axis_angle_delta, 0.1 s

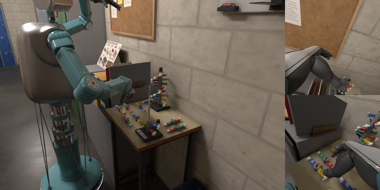R 387 -206 97, -16 40 -90, 93 37 0, 32, tips 16 14 125, 15 79 126, 7 43 74. L 433 51 666, 31 -78 -55, -92 -39 3, 96, tips 15 12 123, 21 -106 124, 4 -106 125. Base. Camera -58 -1225 595, 45 80 -38, 87 -49 0

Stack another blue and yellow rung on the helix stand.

right position: -0.1 1.4 -1.1; rotation: -0.03 -0.05 1.00 9.0; gripper: 3.2; thumb: 0.0 0.0 0.0; index: 0.0 0.0 0.0; middle: 0.0 0.0 0.0
base: 0.0 0.0 0.0
